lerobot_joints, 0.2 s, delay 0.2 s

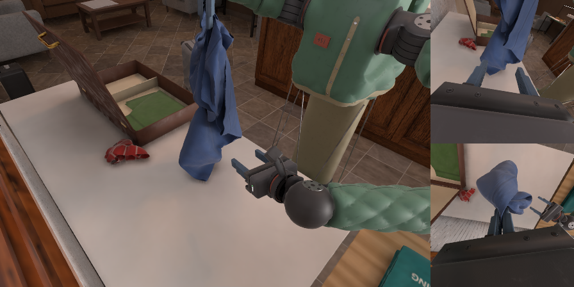R joints 112 36 -84 101 112 -104 -135, 710 -88 536, 0 0 -100, -41 91 0, 4. L joints 71 50 -74 97 147 -64 -78, 762 120 267, -27 -92 -29, -96 27 1, 61. Torso joints 684. Base. Camera 1146 393 736, -52 -53 -67, -72 69 1
{"right_j1.pos": 112.3, "right_j2.pos": 35.6, "right_j3.pos": -83.8, "right_j4.pos": 101.4, "right_j5.pos": 111.8, "right_j6.pos": -104.4, "right_j7.pos": -134.9, "right_grip.pos": 4, "left_j1.pos": 70.8, "left_j2.pos": 50.3, "left_j3.pos": -73.6, "left_j4.pos": 97.1, "left_j5.pos": 147.4, "left_j6.pos": -63.5, "left_j7.pos": -77.7, "left_grip.pos": 55, "t1.pos": 684.0, "forward.pos": 0.0, "left.pos": 0.0, "turn_left.pos": 0.0}

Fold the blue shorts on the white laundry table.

{"right_j1.pos": 112.4, "right_j2.pos": 35.6, "right_j3.pos": -83.7, "right_j4.pos": 101.5, "right_j5.pos": 111.9, "right_j6.pos": -104.5, "right_j7.pos": -134.8, "right_grip.pos": 0, "left_j1.pos": 72.8, "left_j2.pos": 39.8, "left_j3.pos": -74.0, "left_j4.pos": 85.6, "left_j5.pos": 147.3, "left_j6.pos": -80.6, "left_j7.pos": -83.3, "left_grip.pos": 55, "t1.pos": 684.7, "forward.pos": 0.0, "left.pos": 0.0, "turn_left.pos": 0.0}
